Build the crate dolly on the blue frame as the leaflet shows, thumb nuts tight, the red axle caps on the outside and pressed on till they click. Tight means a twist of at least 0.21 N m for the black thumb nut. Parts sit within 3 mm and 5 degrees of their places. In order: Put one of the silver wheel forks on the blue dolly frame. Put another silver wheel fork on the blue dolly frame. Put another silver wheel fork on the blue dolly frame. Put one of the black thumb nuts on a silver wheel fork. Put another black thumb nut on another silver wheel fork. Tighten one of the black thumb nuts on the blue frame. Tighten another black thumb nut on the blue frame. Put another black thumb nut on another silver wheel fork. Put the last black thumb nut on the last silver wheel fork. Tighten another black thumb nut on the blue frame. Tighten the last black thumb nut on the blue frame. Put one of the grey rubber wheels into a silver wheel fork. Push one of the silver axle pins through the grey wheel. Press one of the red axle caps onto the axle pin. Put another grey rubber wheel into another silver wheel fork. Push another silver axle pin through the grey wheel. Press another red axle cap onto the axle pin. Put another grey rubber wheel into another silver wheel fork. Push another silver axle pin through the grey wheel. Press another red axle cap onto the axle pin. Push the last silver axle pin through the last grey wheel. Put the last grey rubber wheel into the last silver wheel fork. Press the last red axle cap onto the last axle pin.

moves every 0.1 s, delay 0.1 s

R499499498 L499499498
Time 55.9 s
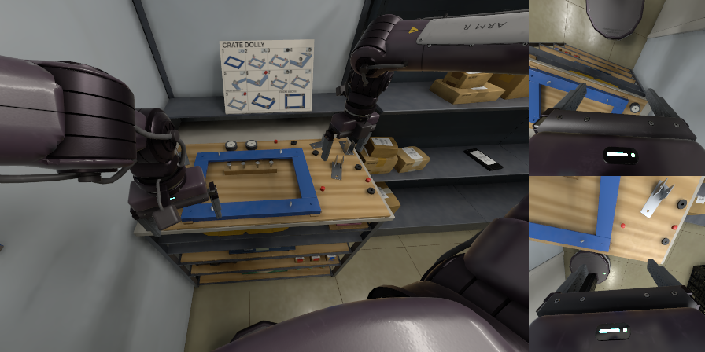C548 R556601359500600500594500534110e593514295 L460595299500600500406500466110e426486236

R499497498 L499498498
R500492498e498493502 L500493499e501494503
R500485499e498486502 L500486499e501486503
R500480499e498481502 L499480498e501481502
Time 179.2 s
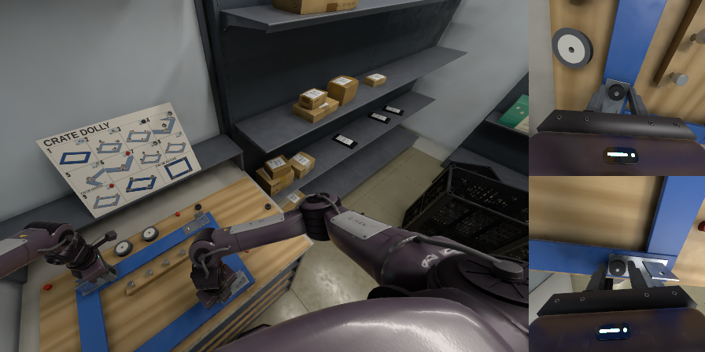C548 R465691286500600500566500575046e533603307 L363690302500600500573500432047e380572246

R502499500
R502498500 L501497499
R502491500e495491506 L501489499
R501482500 L501479499
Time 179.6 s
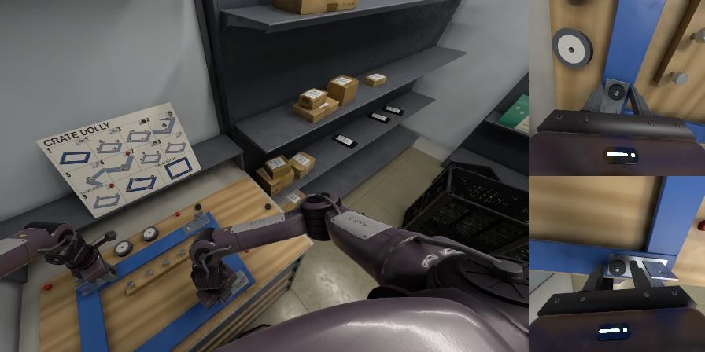C548 R465690286500600500567500575048e534603307 L363690302500600500573500431048e380572246

R501475499 L501467499
R502471499501499500500 L502458499500499500500
R503469503503495504500 L502454498
R505470509505490508500 L502456498e495478491
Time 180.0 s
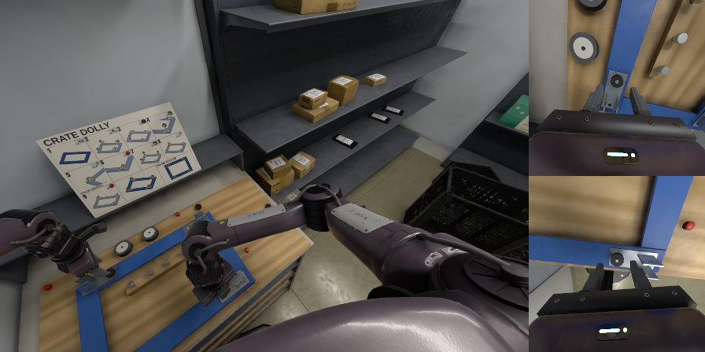C548 R465679286499600501565500576048e533598310 L363675302500600500573500432048e376564241

R509475519509484512500 L502464499500499500500
R513482528513480515500 L502475499
R514487530514480516500e559483510 L502487499
R513489528514482514500
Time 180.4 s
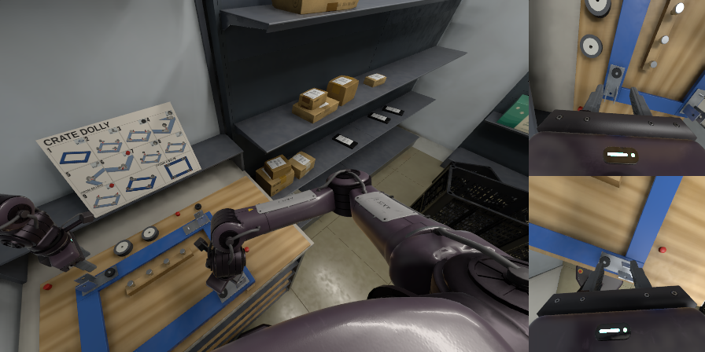C548 R469669296478597514544498590048e549593316 L363661302500600501574500433048e374557236

R511490525514484511500 L501499499
R509491521513487510500
R508492518512489509500
R508493517511490508500
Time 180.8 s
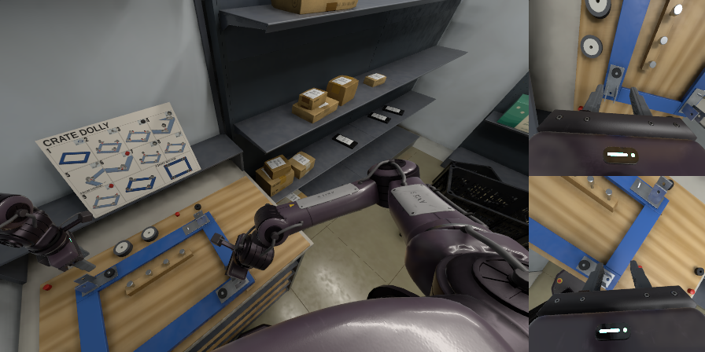C548 R473665306458587525525485596048e571585317 L363661302500600500574500433048e373556236

R508494516511490507500
R508494516511491507500
R507495514511492506500
R505495511511492506500
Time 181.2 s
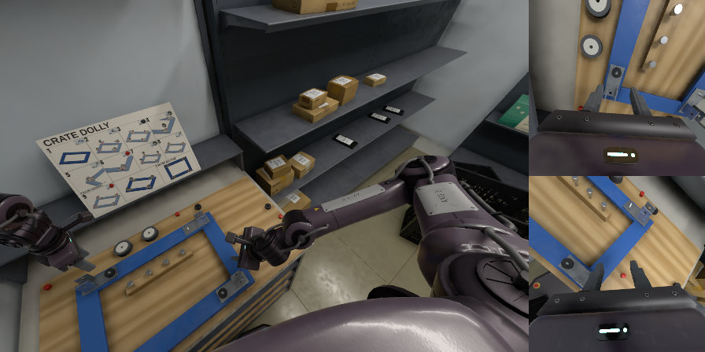C548 R476662314446578532513471595048e583580314 L363661302500600500574500433048e373556236

R503496506509494505500e508496497
R502498502506496503500
R501499501
hold
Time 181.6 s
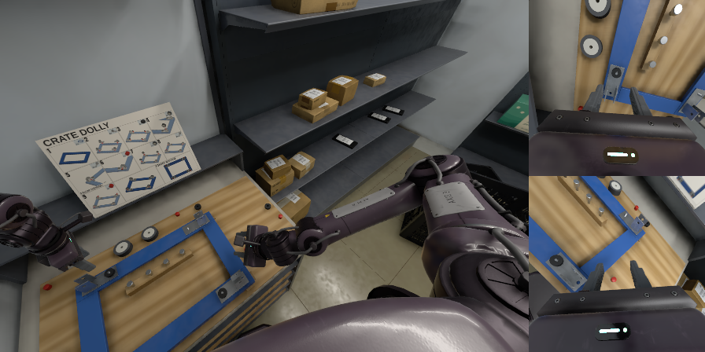C548 R476661316439571535507461592048e588578312 L363661302500600500574500433048e373556236

hold
hold
B502496497
B506485486
B511470473
